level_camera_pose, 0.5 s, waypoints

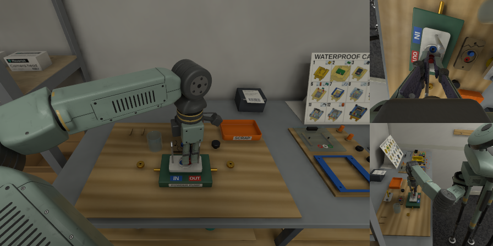R 12 407 346, 0 100 0, -20 0 98, 10. Base. Head 0 39. Camera 1356, 0 63 78, 100 0 0
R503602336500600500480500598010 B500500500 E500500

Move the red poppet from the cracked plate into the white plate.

R503603337500600500480500598020
